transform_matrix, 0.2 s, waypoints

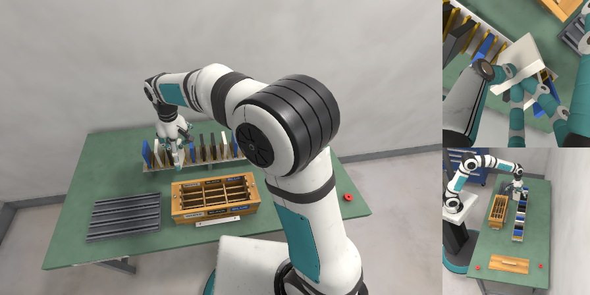R 456 416 246, 1 0 -100, 2 100 0, 11, tips 0 -13 146, 98 -32 141, 7 12 146, -7 12 146, -100 -33 140. Base. Camera 16 198 826, 61 7 -79, 12 -99 0
matrix: -1.000 0.016 0.006 0.456 0.016 1.000 0.003 0.416 -0.006 0.003 -1.000 0.246; gripper: 0.011; thumb: 0.000 -0.013 0.146; index: 0.098 -0.032 0.141; middle: 0.007 0.012 0.146; ring: -0.007 0.012 0.146; little: -0.100 -0.033 0.140
base: 0.000 0.000 0.000

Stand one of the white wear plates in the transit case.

matrix: -0.969 0.246 -0.004 0.433 0.246 0.969 -0.003 0.404 0.003 -0.004 -1.000 0.253; gripper: 0.000; thumb: 0.000 0.002 0.137; index: 0.092 -0.030 0.144; middle: 0.001 0.000 0.139; ring: -0.002 0.001 0.139; little: -0.100 -0.032 0.140
